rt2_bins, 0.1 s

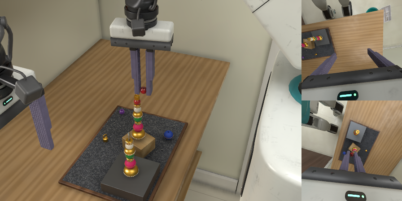R 418 -182 243, 0 0 -100, 98 20 0, 17. L 497 148 268, 0 0 -100, 0 100 0, 128. Base. Camera 147 403 692, 32 -73 -60, -92 -39 -1

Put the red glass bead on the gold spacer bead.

0 127 145 123 128 127 135 229 128 128 128 128 128 128 0 128 128 128
